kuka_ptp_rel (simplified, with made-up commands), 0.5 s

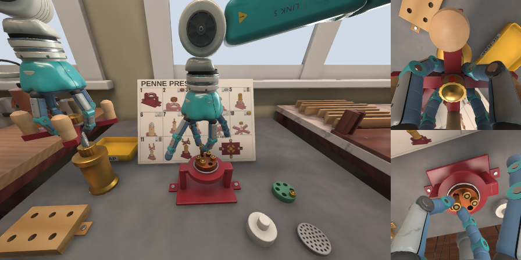R joints 89 24 -87 90 -91 77 51, 425 -15 132, 1 -1 -100, -84 -54 0, 9, tips 0 -11 123, 81 0 119, 0 11 123, -83 0 118. L joints 75 66 -72 113 -90 83 140, 423 257 181, 0 -1 -100, 22 97 -1, 29, tips 0 19 122, 23 0 122, 0 -23 122, -19 0 122. Torso joints 447. Base. Head 0 28. Camera 168 0 308, 88 0 -47, 0 -100 0

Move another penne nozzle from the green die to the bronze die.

R: PTP_REL {A1 -0.39, A2 -0.33, A3 -0.33, A4 -0.13, A5 -0.46, A6 -0.36, A7 0.19}
R: GRIP(0.0)
L: GRIP(13.9)
L: SET_thumb({thumb_x 0.0, thumb_y 0.0, thumb_z -1.0})
